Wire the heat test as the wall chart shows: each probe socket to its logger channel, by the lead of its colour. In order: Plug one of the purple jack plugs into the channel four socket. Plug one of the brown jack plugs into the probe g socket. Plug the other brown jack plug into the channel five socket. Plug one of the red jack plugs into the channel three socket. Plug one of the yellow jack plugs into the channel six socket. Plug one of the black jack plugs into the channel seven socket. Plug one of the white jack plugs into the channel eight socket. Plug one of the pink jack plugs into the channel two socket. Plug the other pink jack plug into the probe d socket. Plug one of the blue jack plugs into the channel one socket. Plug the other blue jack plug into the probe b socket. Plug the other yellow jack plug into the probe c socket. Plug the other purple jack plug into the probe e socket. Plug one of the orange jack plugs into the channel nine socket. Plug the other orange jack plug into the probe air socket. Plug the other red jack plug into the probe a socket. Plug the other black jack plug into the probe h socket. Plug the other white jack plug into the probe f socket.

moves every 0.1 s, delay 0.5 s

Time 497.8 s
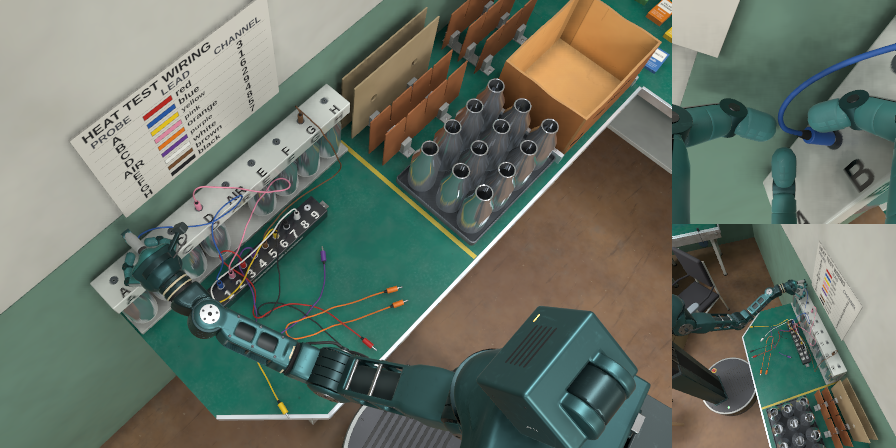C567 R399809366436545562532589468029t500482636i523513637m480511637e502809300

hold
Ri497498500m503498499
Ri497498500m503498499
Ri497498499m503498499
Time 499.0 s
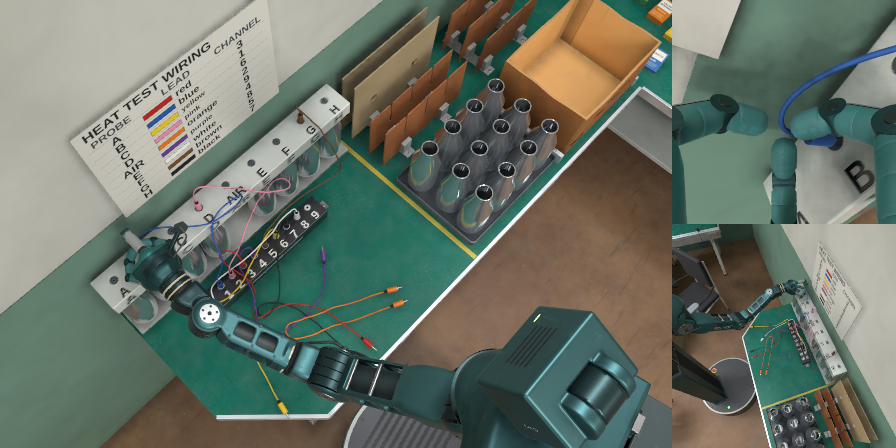C567 R400809366436545563532589468015t500479636i512507636m489506635e502809300

R499506500i496498498m503498498
R499512500
R499516500m503498498
R499520500
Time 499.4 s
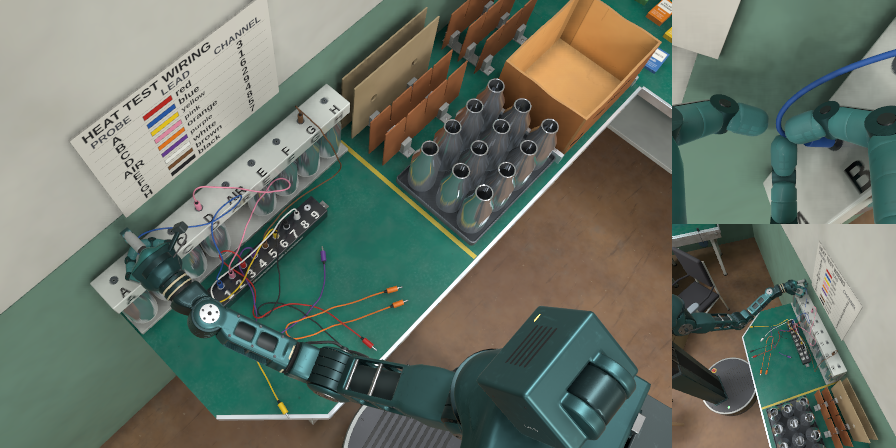C567 R399809366436545562532589468011t500479636i509505635m492505634e502809300

R499520501m503498499
R499519502
R499517501m503498500
R499516501
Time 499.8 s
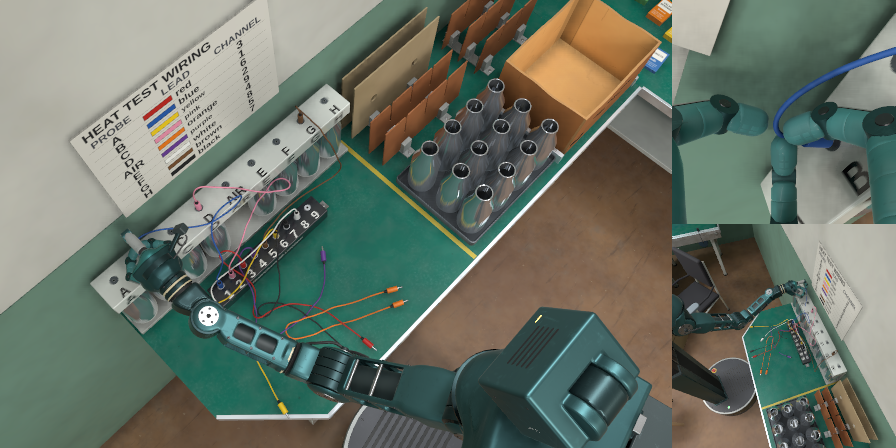C567 R399811366436544563532590469009t500479636i508504634m492504634e502809300

R499511501
R499505501
R499504501i498499499
hold
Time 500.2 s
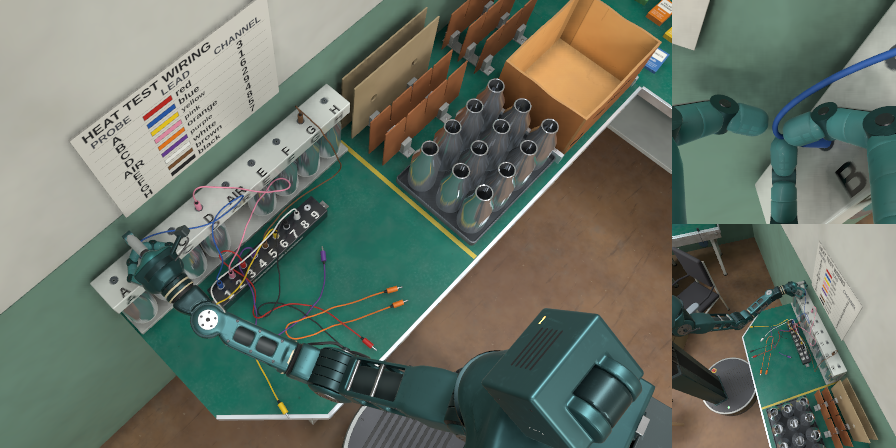C567 R399812366436544563531590469009t500479636i508504633m493504633e502809300

hold
R500504500t500503500i508505502m492505503
R501502499t500500501i513507502m486508503
R507500493t500499500i514508502m485509503
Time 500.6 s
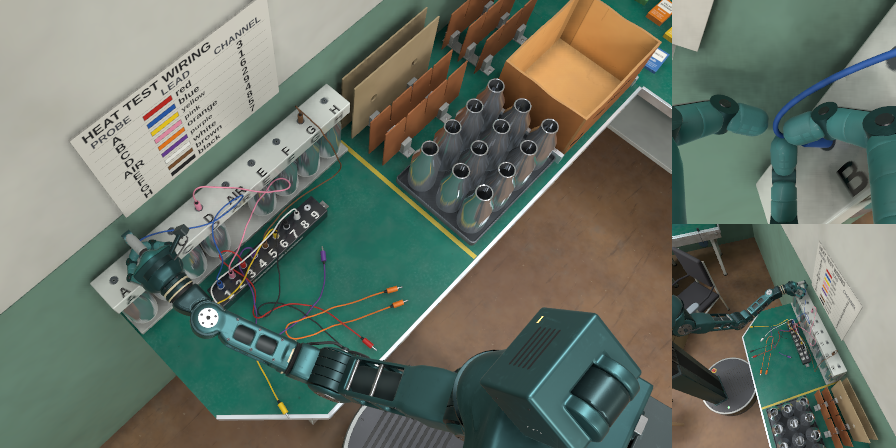C567 R399812366436545563532589468010t500479636i508505634m493504634e502809300

R513493487503498499500i507504501m493504501
R518489480512493497500i501500501m499500500
R519487476520489495500i498499500m502499500
R514491480520490495500
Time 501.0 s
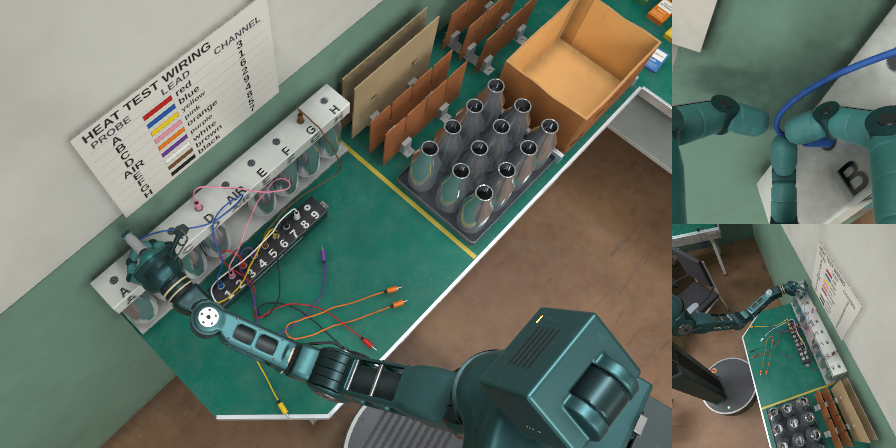C567 R400812366437546562532589468017t500480636i513508635m487507636e503810300

R509494486517492496500
R506496489515492496500
R506498490514492496500
R507497490515493497500
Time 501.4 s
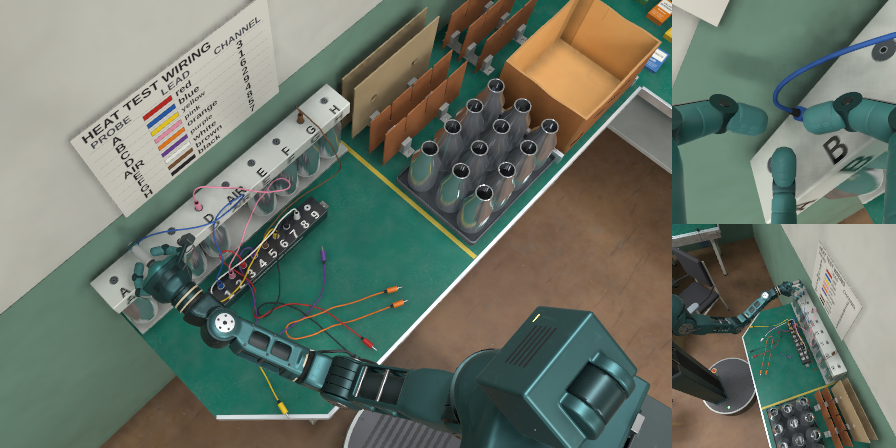C567 R406808357433538563539591486028t500478636i520511637m480511637e512818295

R508497488516492498500
R508499487517491497500
R508499486518491497500
R509501482523490497500
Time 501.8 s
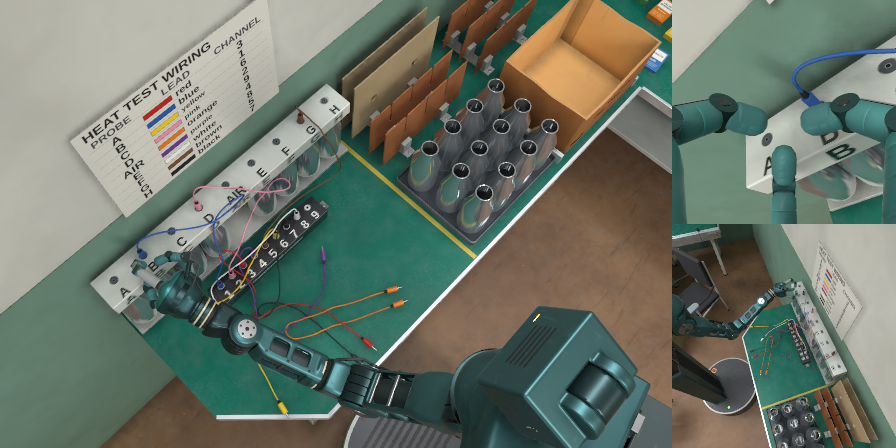C567 R409806352427527563544589513027t500478636i519511636m481511637e518822294

R512503478529487497500
R514505476532486498500
R515508475533486500500
R515510475533486501500
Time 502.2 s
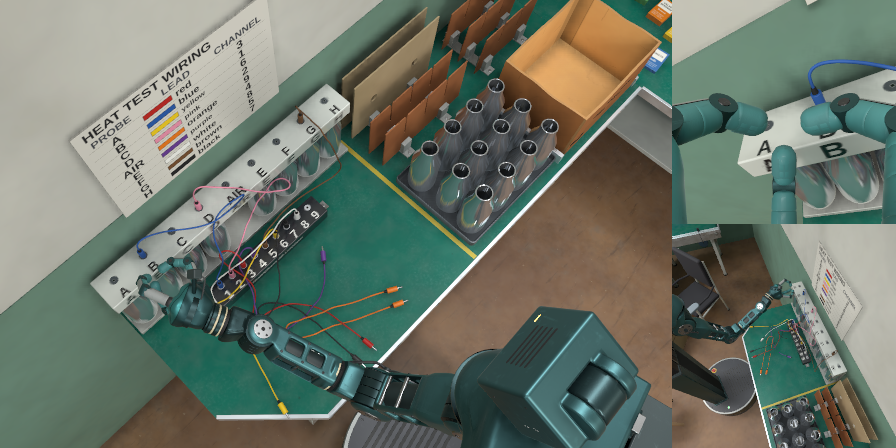C567 R413805346420515559545579541027t500478636i519511636m481511637e525825293

R515512476533486502500
R515514476532485504500
R516516476532485505500
R517517477532485506500
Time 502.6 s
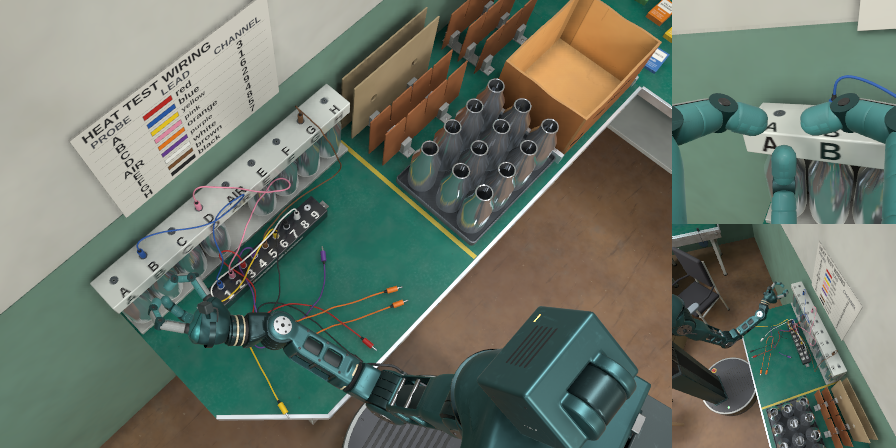C567 R418806335410492543535549580027t500478636i519511636m481511637e533828292

R518518478532485507500
R518519479532485508500
R518520479531484508500
R518521480531483508500
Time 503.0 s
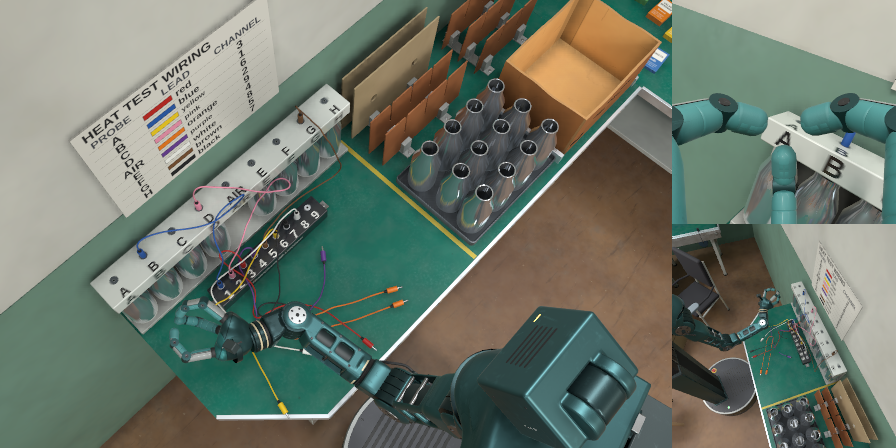C567 R425811323405472514513504599027t500478636i519511636m481511637e536829293

R518521482530482508500
R518522483530481508500
R518522484529481509500
R518522487529480509500
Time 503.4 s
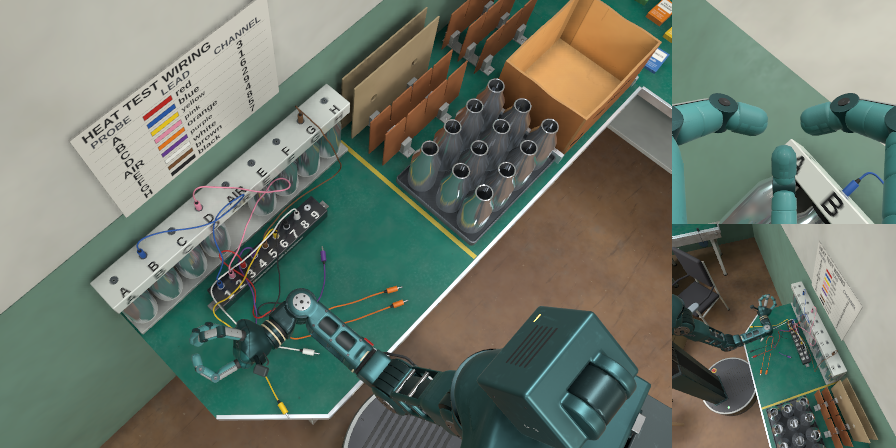C567 R434819312410463476494458590027t500478636i519511636m481511637e534827298

R518522488529479508500
R517522489528478508500
R517522491527478508500
R516522493527478508500
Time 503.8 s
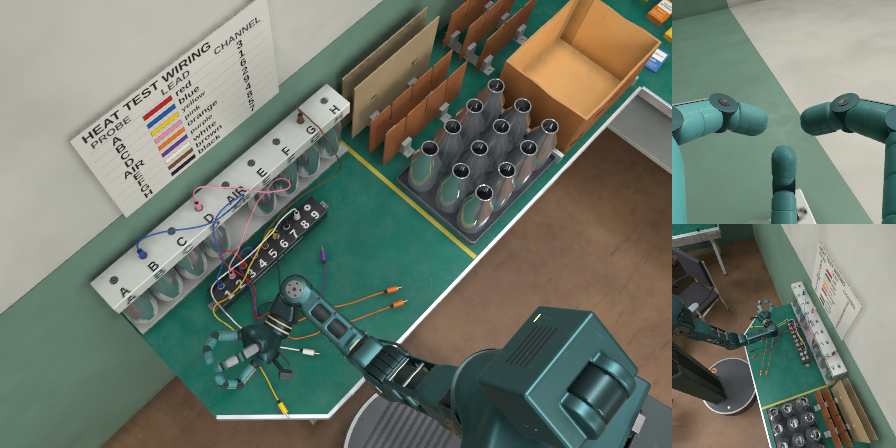C567 R443829303427471438481421559027t500478636i519511636m481511637e529824304

R516522495527477508500
R516522496527476507500
R515522497526476507500
R514521498526476507500
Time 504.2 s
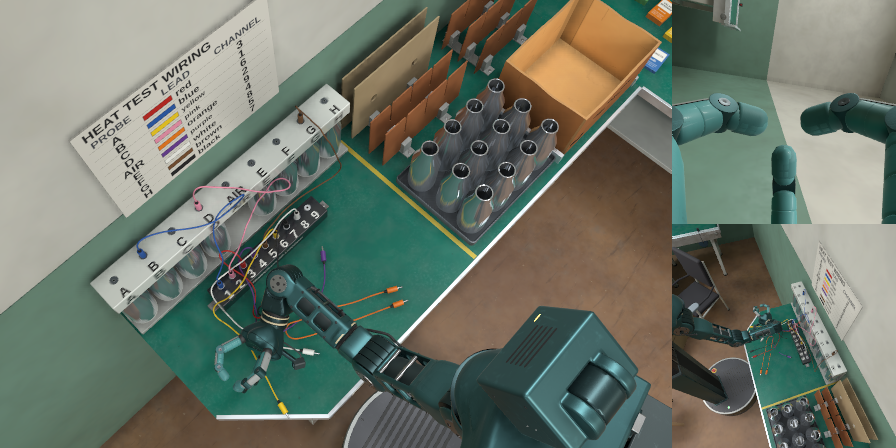C567 R452840297455496411481403514027t500478636i519511636m481511637e523820308

R514521498526476507500
R515520497525475506500
R515520497524475505500
R513519497524475505500
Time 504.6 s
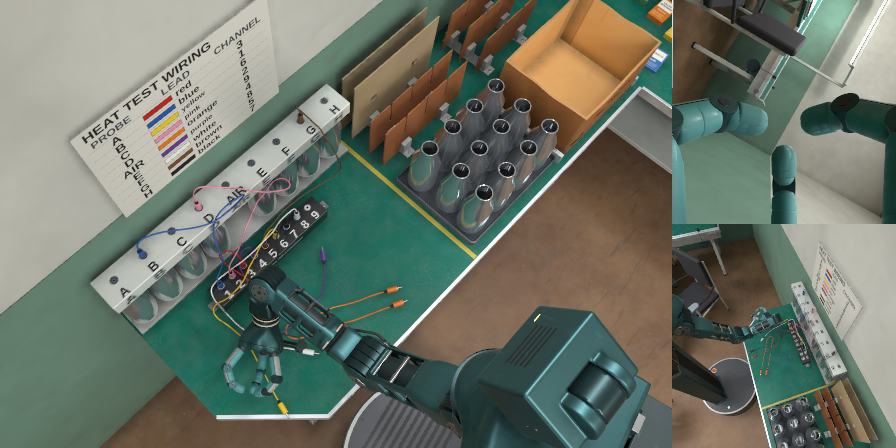C567 R460851296487531406496405470027t500478636i519511636m481511637e519819305

R512517496523477505500
R510513497518482503500
R507509498512487502500
R503505499506493501500
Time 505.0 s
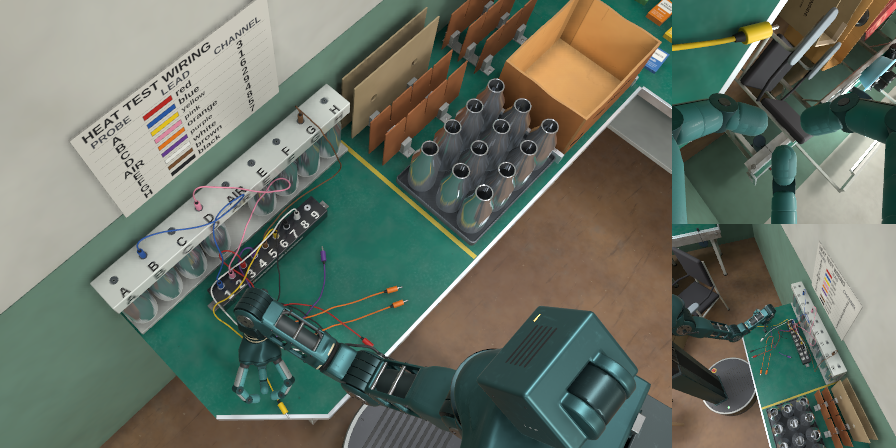C567 R467861295515564425522424439027t500478636i519511636m481511637e519822298

hold
hold
Rt500503506
Rt500507508
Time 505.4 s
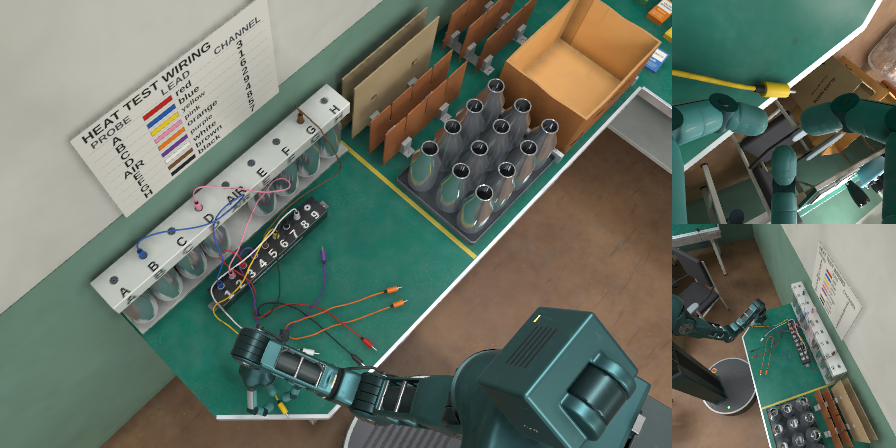C567 R472868295529583452545444430027t500478636i519511636m481511637e523825289

Rt500512503
Rt500520490
Rt500521488
Rt500520487
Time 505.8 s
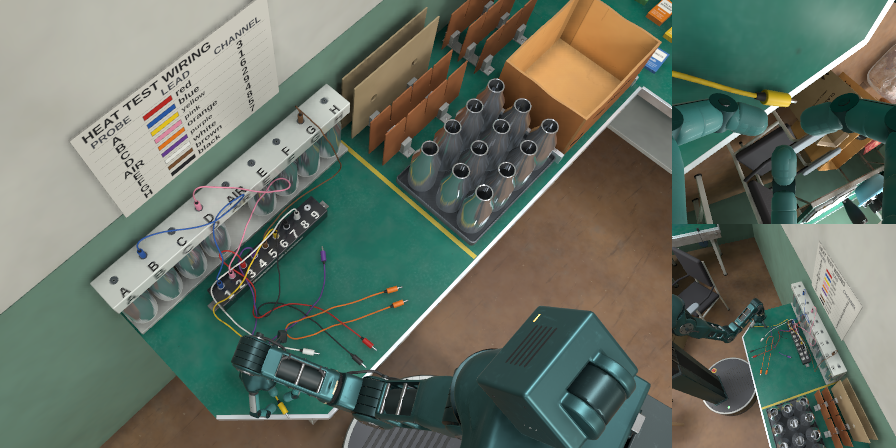C567 R472868295530584454546445430027t500479638i519511636m481511637e523825289

Rt500518485
Rt500517483
Rt500515484
Rt500513485
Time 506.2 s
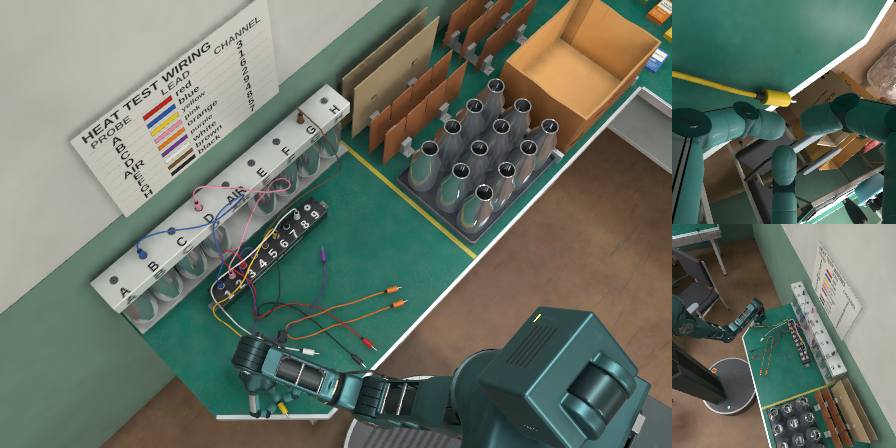C567 R472868295530584454546445430013t500499634i519511636m481511637e523825289

Rt500508491
hold
R500501500
R500507500
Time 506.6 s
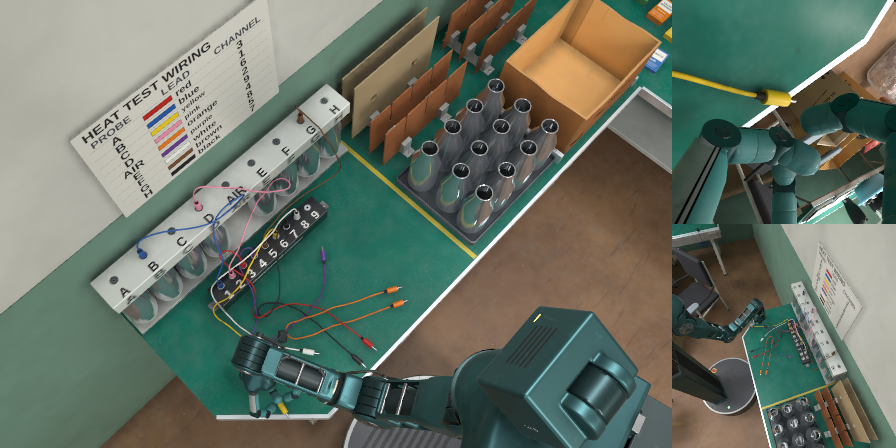C567 R472868295530584454546445430027t500521615i519511636m481511637e523825289

R500514500
R500518500501499500500
R500519500
R500517500
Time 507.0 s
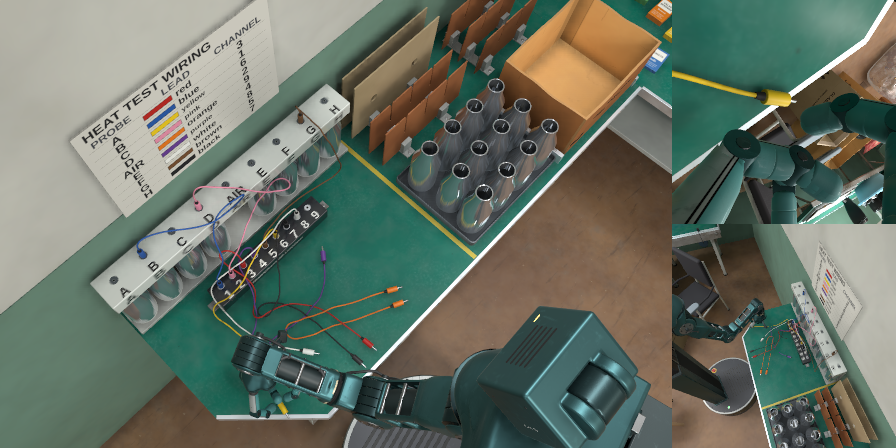C567 R472868295530584454546445430032t500529607i519511636m481511637e523825289

R501514500500500501500t500500499
R501508500t500500498
Rt500500499
hold
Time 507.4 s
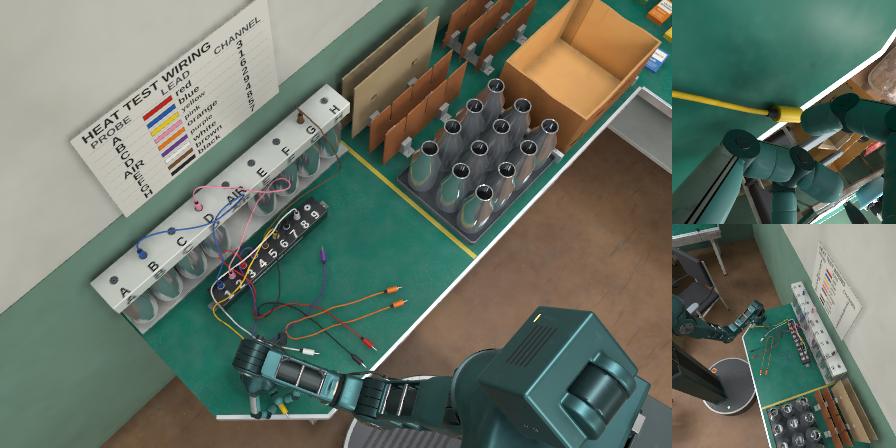C567 R472875295531584455546445430032t500529607i519511636m481511637e524826288

Rt500500501
Rt500500501i493496502m507496502
Rt500500501
Ri488493493m507496502
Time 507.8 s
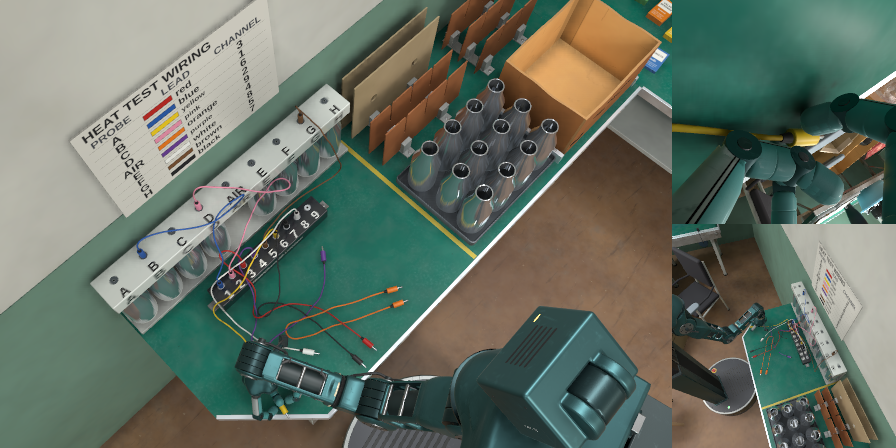C567 R472879295530584455547446430032t500529605i519511636m481511637e525826288

Ri489493490m507496502
Rt500500499i491495491m513493490
Rt500500498
Ri493496494
hold
Rt500500501i493496495
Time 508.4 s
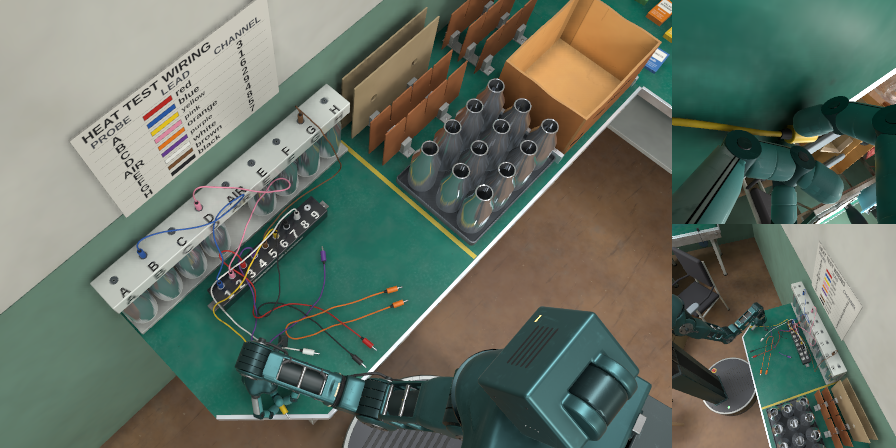C567 R472879295530584455547446430024t500529606i512507636m485509639e525826288

hold
Rt500500502m513492490
hold
hold
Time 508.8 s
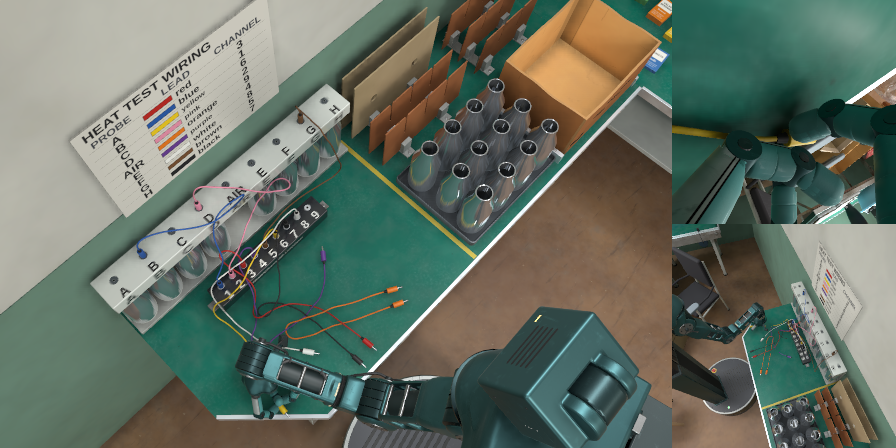C567 R472879295530584455547446430024t500529604i512507634m485509639e525826288

R500493500t500500498i493496496
R500484500
R500480500
R500482500
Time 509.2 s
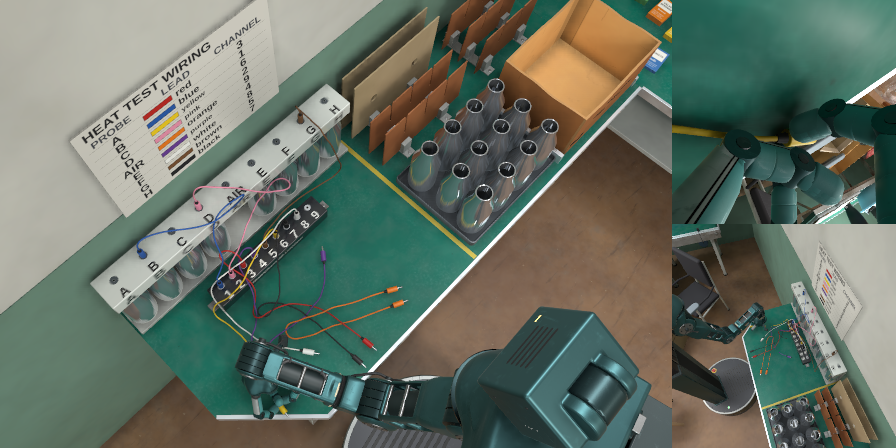C567 R472879295530584455547446430024t500529606i512507634m485509638e525826288

R500490500
R500497500
hold
hold
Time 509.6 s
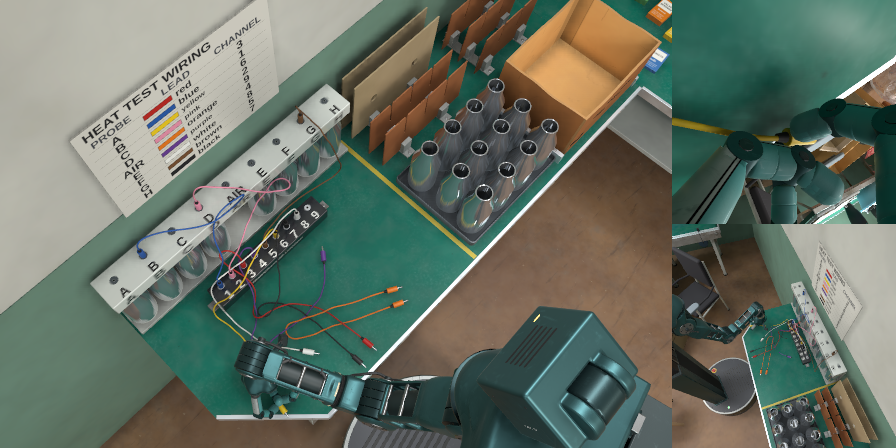C567 R472874295530584455547446430024t500529605i512507635m486508638e525826288

R496492505503500502500
R491483510506500505500
R486477516509499508500
R481475521512499510500
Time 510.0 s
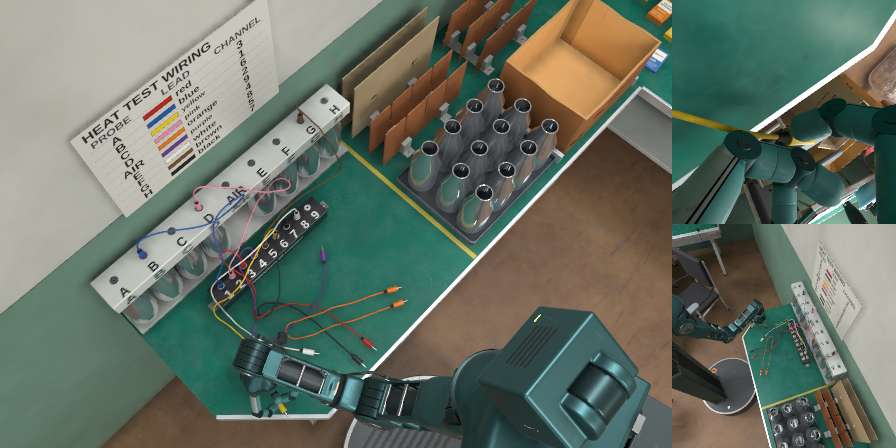C567 R472870295530584455547446430024t500529604i512507635m486508638e524826288

R479475524514500511500
R479476524515501512500
R479476525515500512500
R480476525514500512500
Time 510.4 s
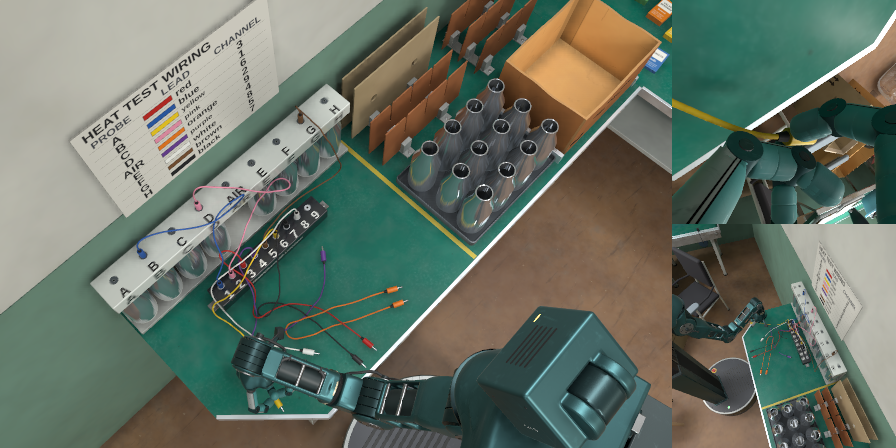C567 R468864299524590462551455426024t500529604i512507635m486508638e523825289

R480477525514500512500
R480477525514500512500
R480476525515501512500
R481476525515501512500
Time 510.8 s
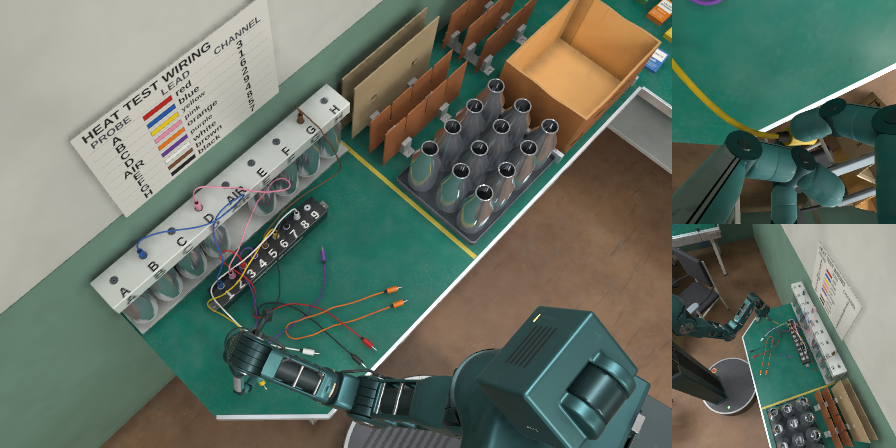C567 R458854311507598483556482419024t500529604i512507635m486508638e520824289

R482476525515500511500
R482475526515500511500
R482475525515500512500
R482475525515500512500
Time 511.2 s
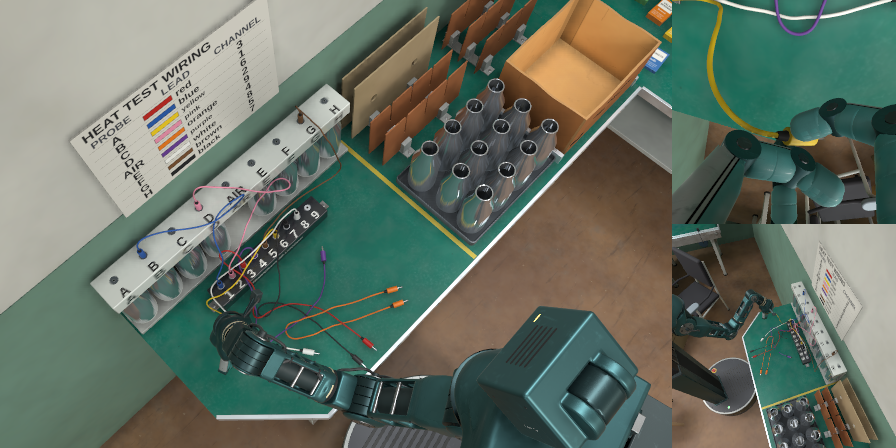C567 R449843323489599505556510418024t500529605i512507635m486508638e518823289

R483475525515500512500
R484475525514500512500
R484474525514500512500
R484474526515500512500
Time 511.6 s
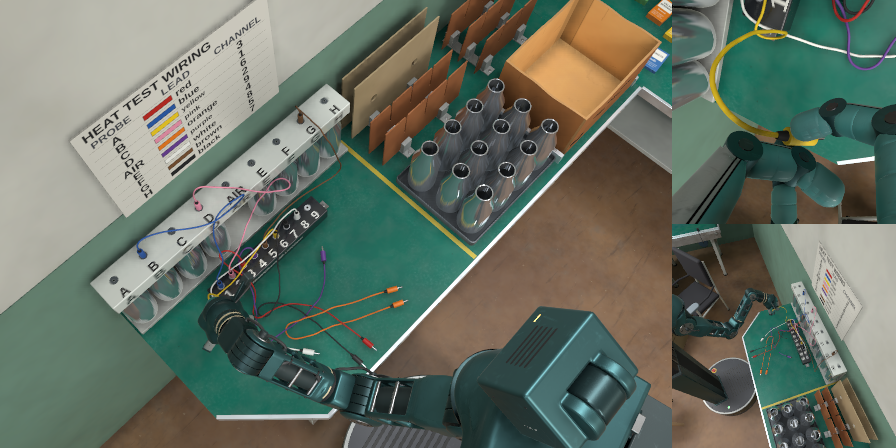C567 R440832335472592527552538423024t500529604i512507635m486508638e517822290

R484474527516499512500
R485473527515498511500
R486472528515498511500
R485473530515497512500
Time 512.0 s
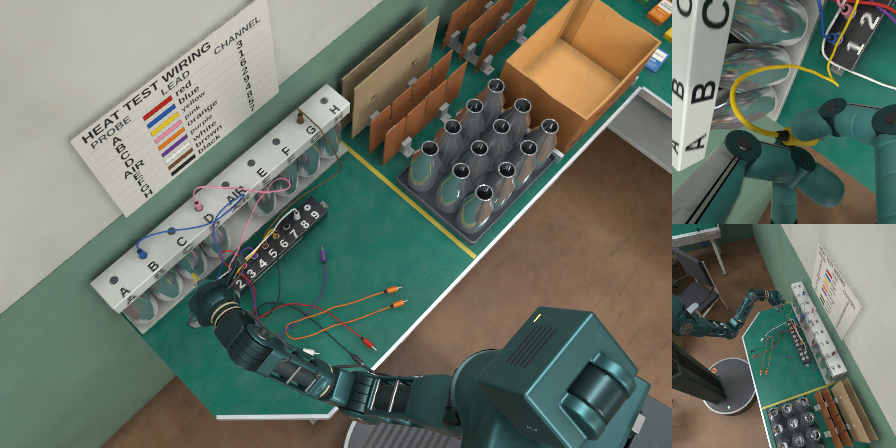C567 R432820346457578545543562434024t500529604i512507635m486508638e517822291

R484475533515495511500
R484477534514494509500
R485487530510495506500
R486497524506497504500
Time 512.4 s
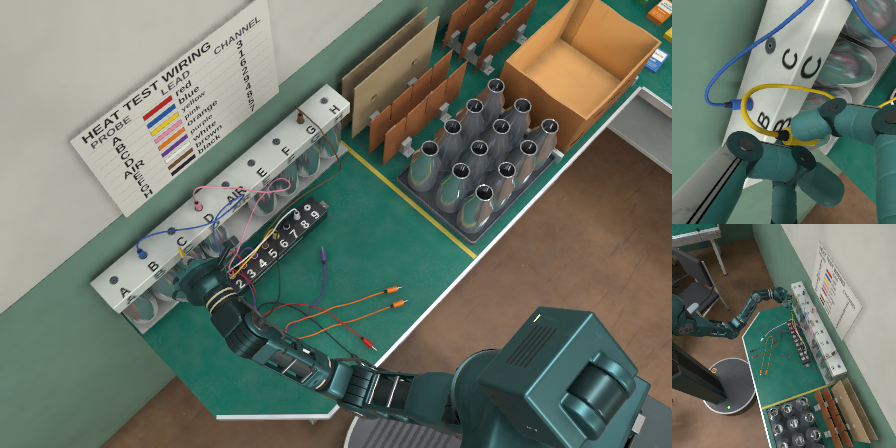C567 R425807359444558560532581452024t500529604i512507635m486508638e516821294

R488502516
R491504511
R494505508
R496506506500499500500
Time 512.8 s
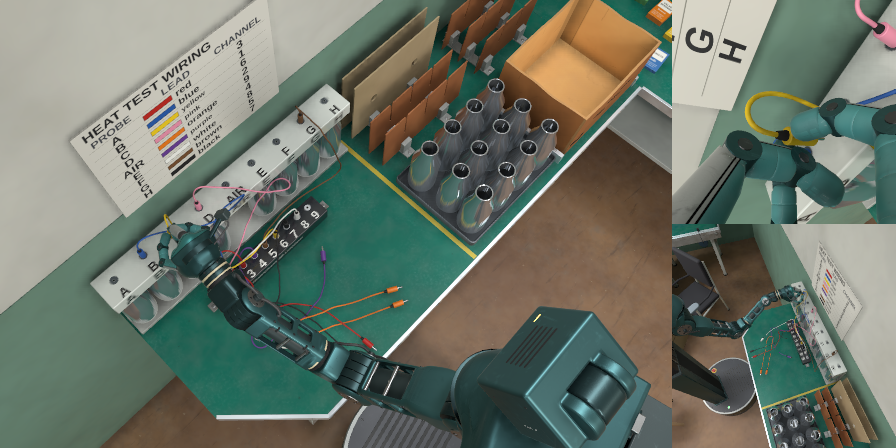C567 R417798374434538565524593471024t500529604i512507635m486508638e514817302

R498505504
R500505502
R500505500
R500505500
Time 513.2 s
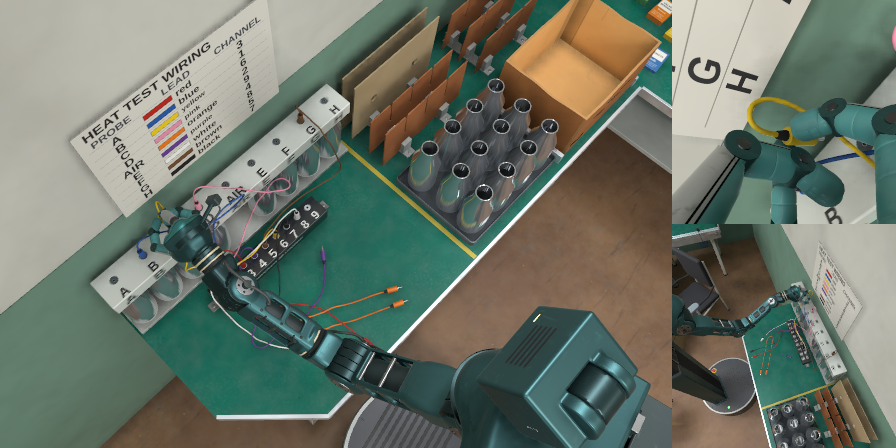C567 R413800379432535565523594473024t500529605i512507635m486508638e511814305

R500505500
R500506500
R500506500
R501506499
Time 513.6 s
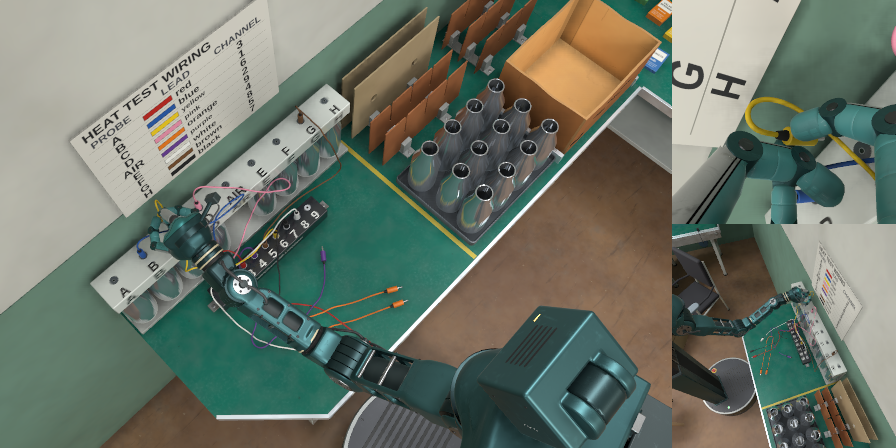C567 R412802380432535564523594473024t500529604i512507635m486508638e511814306

R501505499
R500505499
R500506500
R500506500
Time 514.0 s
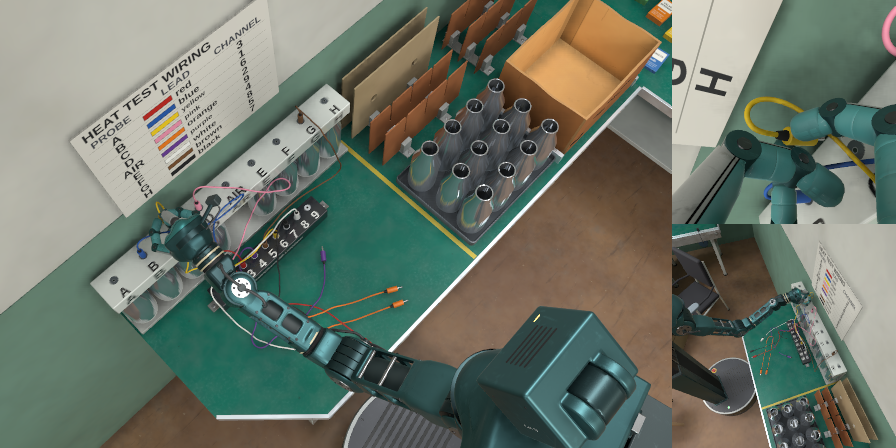C567 R412804380432535564523594473024t500529604i512507635m486508638e511814305

R501506500
R501506500
R500505500
R500505500
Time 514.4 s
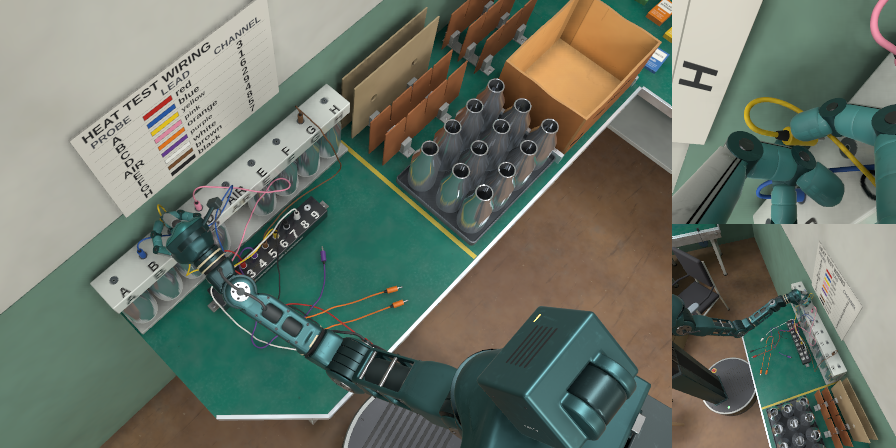C567 R413807380432535564523594473024t500529604i512507635m486508638e512815305

hold
hold
hold
hold
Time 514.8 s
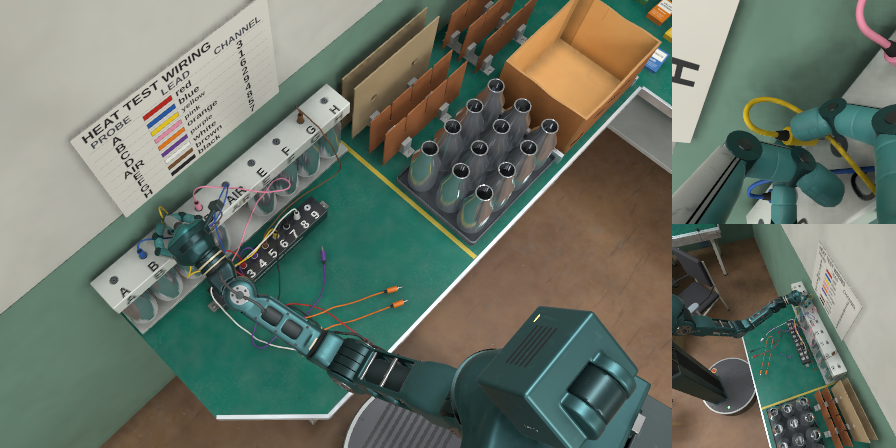C567 R413809380432535564523594473024t500529604i513507635m486508638e512815305

R500499500499500499500
R500499500498500498500
R501499500498500499500
R501500500498500499500
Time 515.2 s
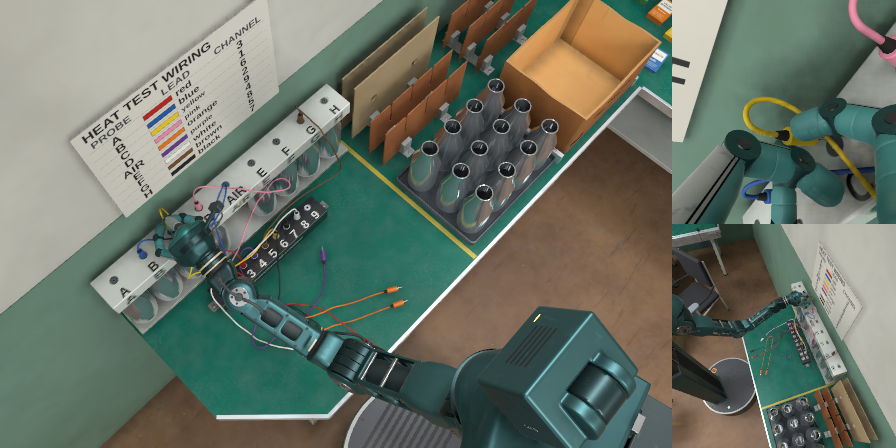C567 R413810380432535564523594473024t500529605i513507635m486508638e512815305

hold
R500499499498500499500
R500499499498500498500
R500499500498500498500
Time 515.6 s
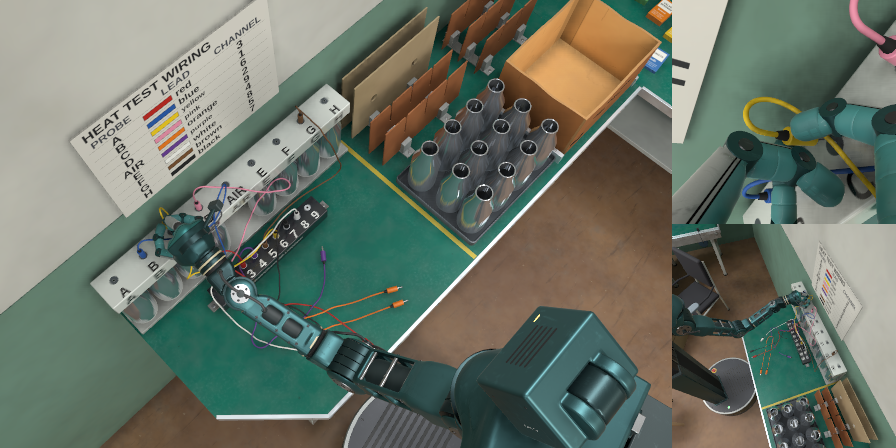C567 R413810380432537563524593471024t500529604i513507635m486508638e512815305

R501500500
R502501500499500499500
R502503499498500499500
hold
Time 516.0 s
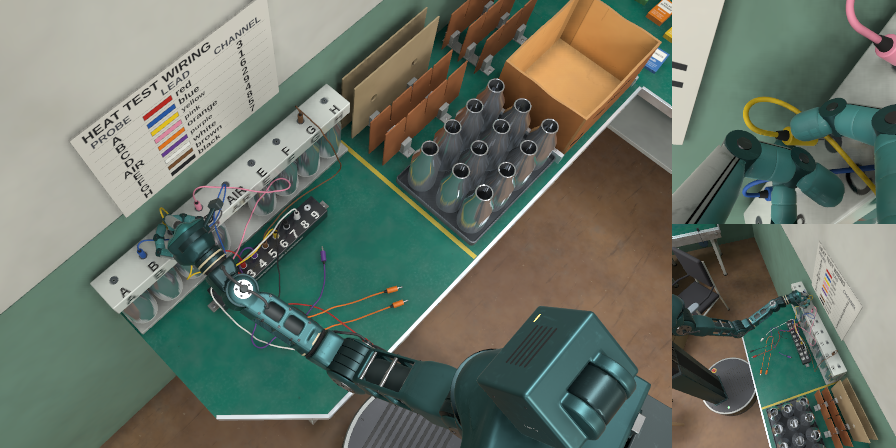C567 R413810380433541562526591468024t500529604i513507635m486508638e512815305

hold
hold
R500503500
R500505500
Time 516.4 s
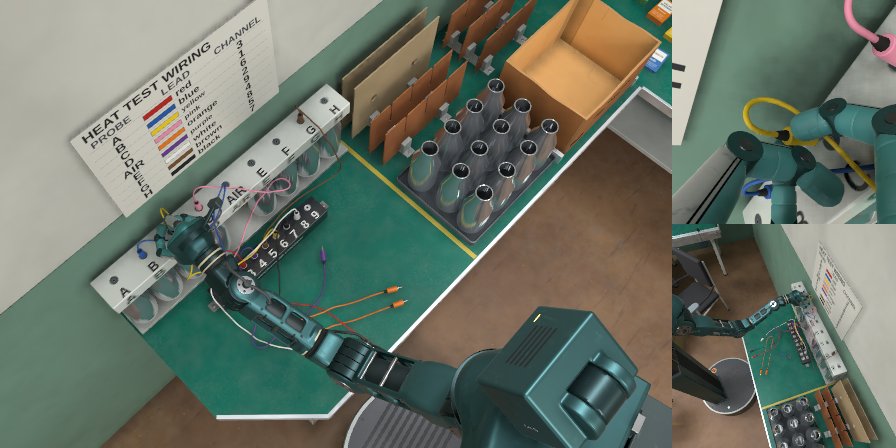C567 R414810380434543561528590466024t500529604i513507635m486508638e512815305

R499506500
R499506500
R499506500
R500507500
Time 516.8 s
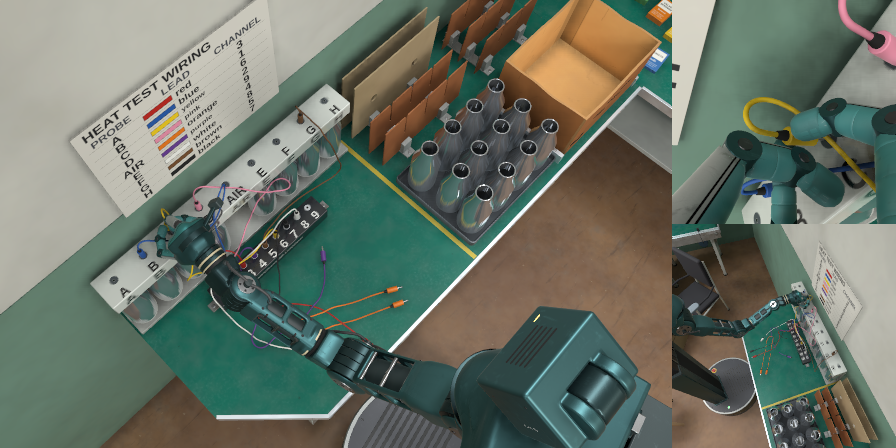C567 R414811379434544561528590466024t500529604i513507635m486508638e512815305

R500508500
R500510500
hold
hold
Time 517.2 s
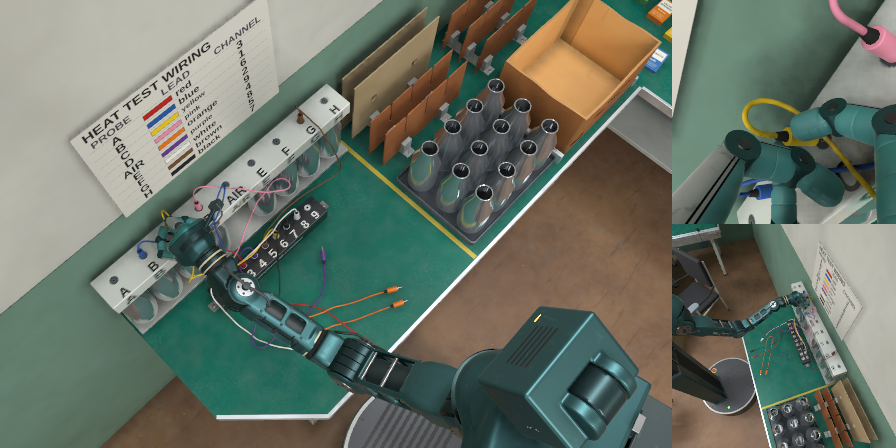C567 R413813379434543561527590466023t500529605i513507635m487508638e512815305

hold
hold
hold
R501502500t500494509i494497500m503498501
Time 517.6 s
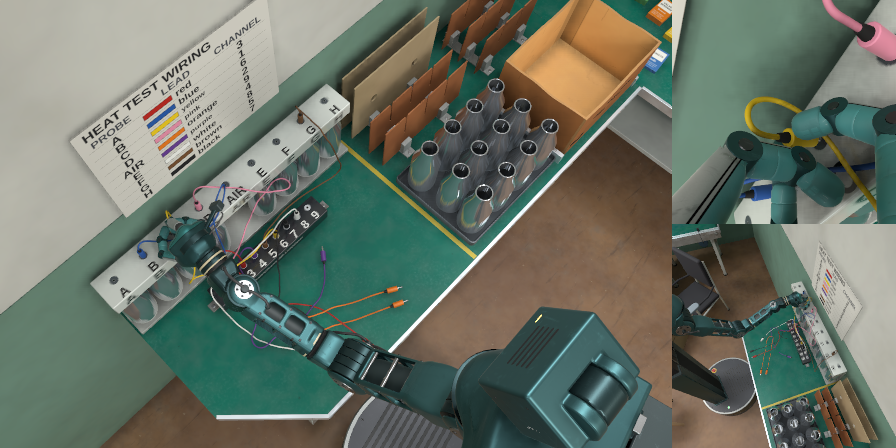C567 R413814379434543561527590466022t500529604i513508636m489506635e512815305

R501499500500500499500t500468528i499499501m499501501
R502496498501501497500t500453530i504502500m493504501
R503493496503501495500i506504499m492505499
R503490496502500496500t500473508m492504499
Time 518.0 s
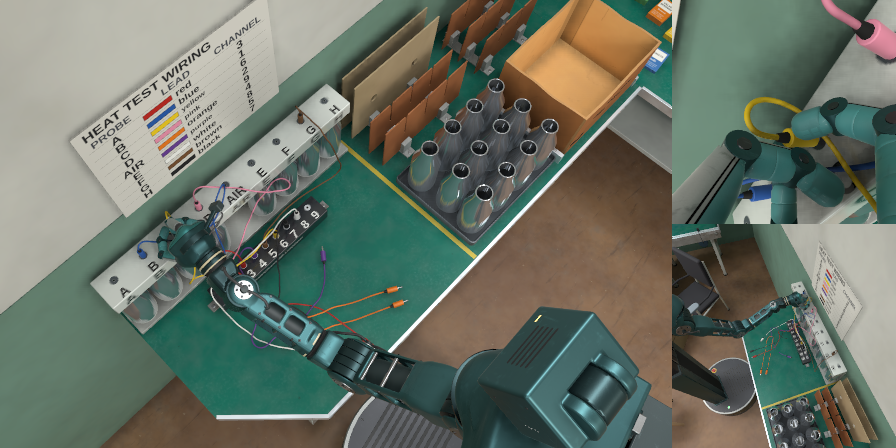C567 R413814380434543561527590466022t500529604i513508636m489506635e512815305

R503490497t500482504i503502500m497502500
R500491500t500487502
R497493502t500499500m501499500
R495496504t500505499
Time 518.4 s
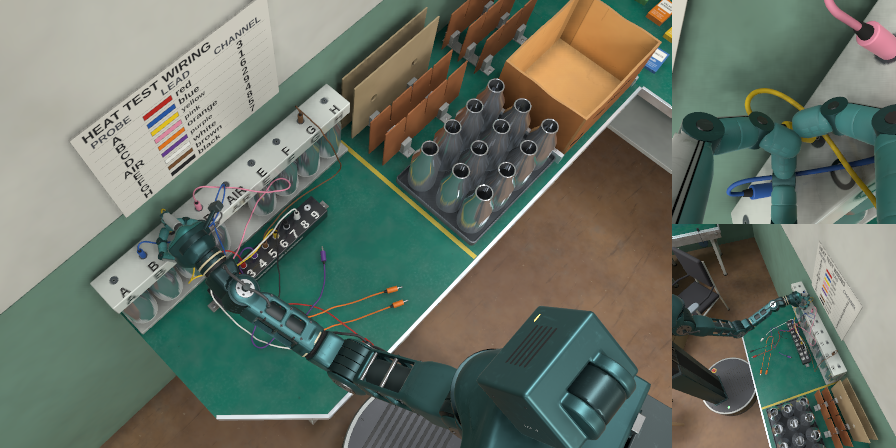C567 R414813379436545563531589468016t500489634i516509637m484509637e512816304

R495499505t500507499
hold
R499500501
hold
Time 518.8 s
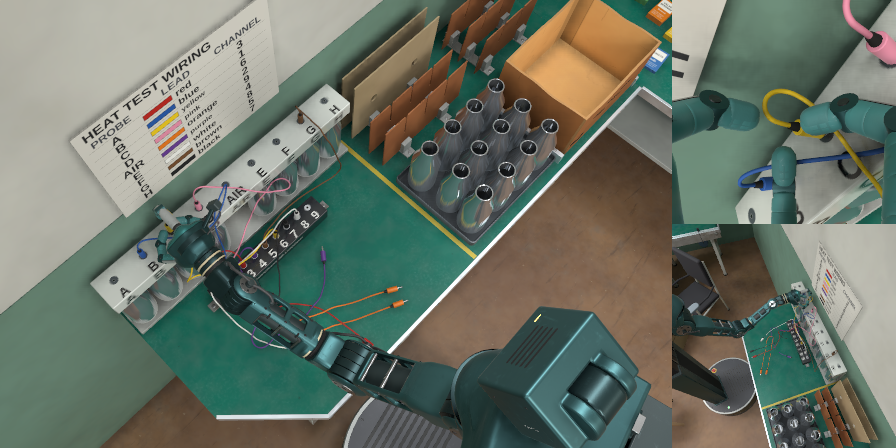C567 R414809378436545562532589468032t500472637i519511637m481511637e512815304

hold
Ri498499501m502499501
hold
Ri497498500m503498500
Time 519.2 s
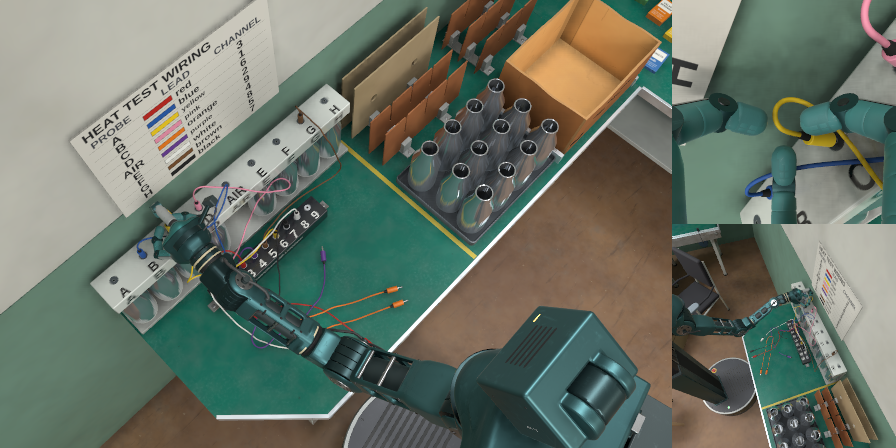C567 R413809380437546562532589468027t500479636i519511637m481511637e510814305

Ri497498499m503498499
Ri496498499m503498499
Rm503498499
Ri497498499m503498499
Ri496498499m503498499
Rm503498499
